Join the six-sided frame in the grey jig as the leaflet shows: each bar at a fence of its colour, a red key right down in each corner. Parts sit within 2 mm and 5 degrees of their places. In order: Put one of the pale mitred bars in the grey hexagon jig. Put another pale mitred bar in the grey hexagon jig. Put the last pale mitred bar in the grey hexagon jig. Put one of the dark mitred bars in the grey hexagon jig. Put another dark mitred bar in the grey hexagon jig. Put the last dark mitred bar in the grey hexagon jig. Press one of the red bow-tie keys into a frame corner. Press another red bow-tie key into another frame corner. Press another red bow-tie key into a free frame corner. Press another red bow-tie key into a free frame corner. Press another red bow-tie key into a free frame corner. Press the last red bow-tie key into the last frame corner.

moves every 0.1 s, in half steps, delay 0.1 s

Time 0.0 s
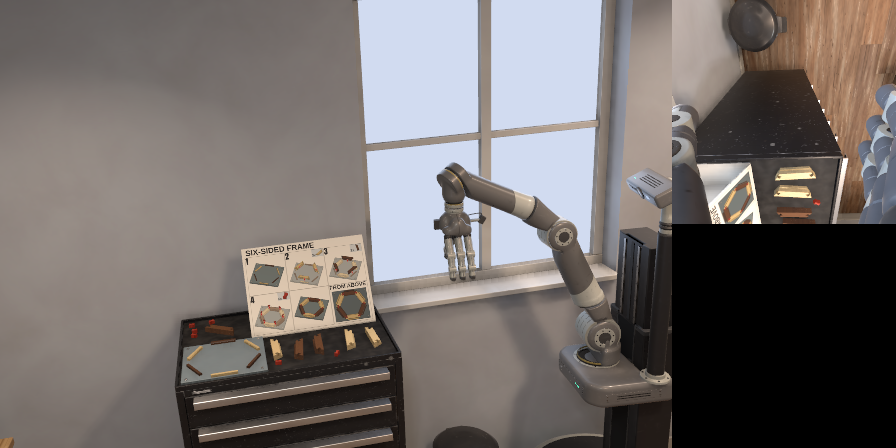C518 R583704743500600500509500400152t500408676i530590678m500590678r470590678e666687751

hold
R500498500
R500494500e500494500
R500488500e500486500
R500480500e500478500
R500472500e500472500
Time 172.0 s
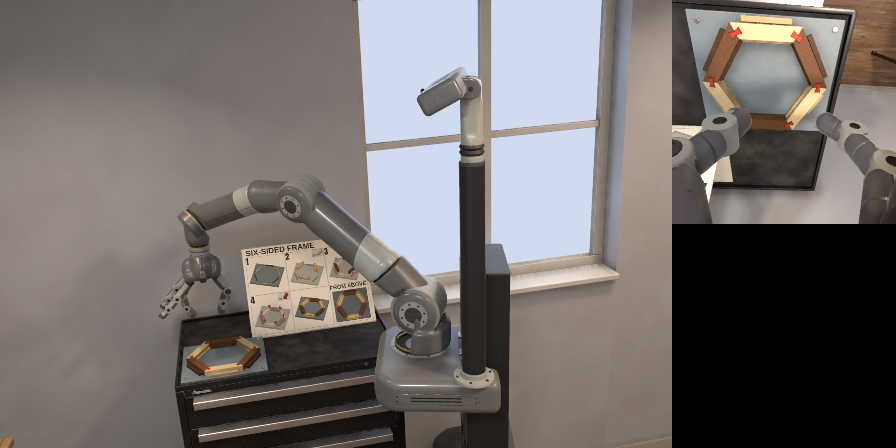C518 R391706697498600503402498481061t500457676i530623658m500541678r470624657e472614642

R532428491
R523448494496502497500
R515466496
R506486499498500498500
R502496500
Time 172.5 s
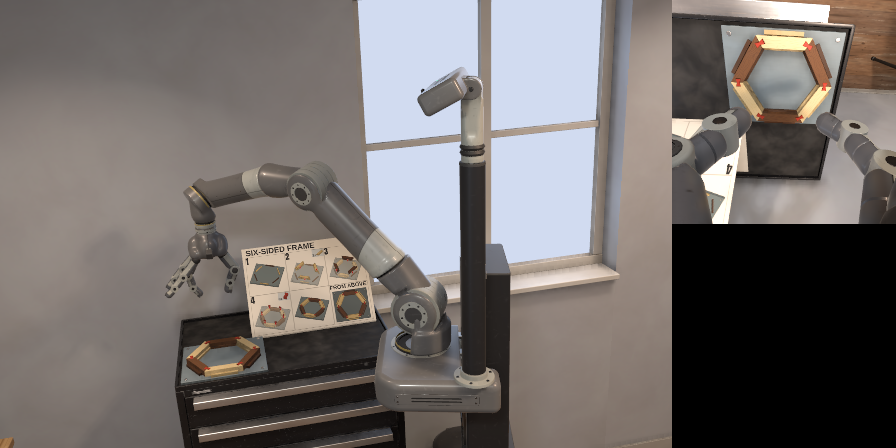C518 R398691695499600501402499482061t500457676i530623658m500541678r470624657e479606640

hold
hold
hold
hold
hold
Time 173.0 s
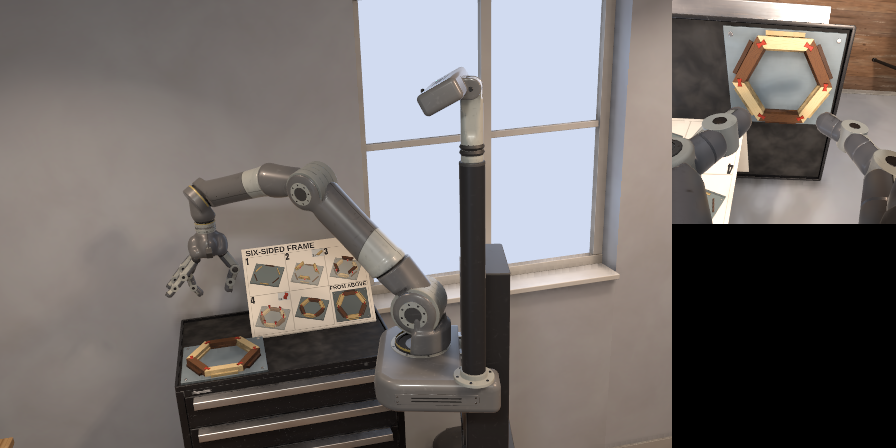C518 R398691695500600500402500482061t500457676i530623658m500541678r470624657e479606640

hold
hold
hold
hold
hold
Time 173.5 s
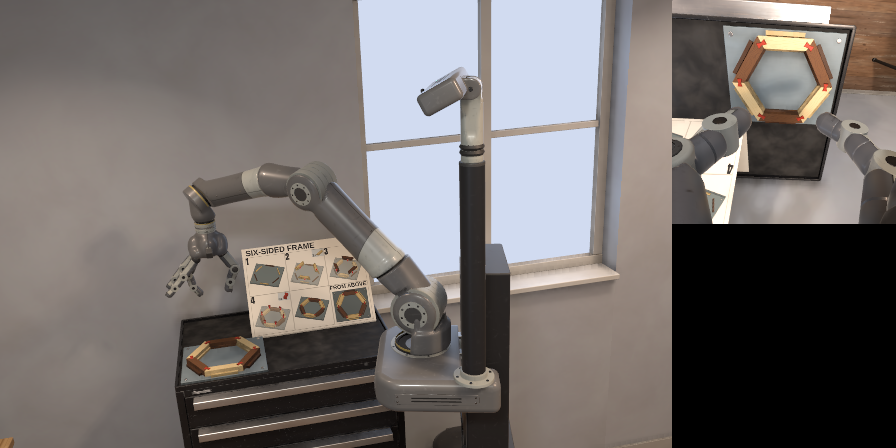C518 R398691695500600500402500482061t500457676i530623658m500541678r470624657e479606640

done
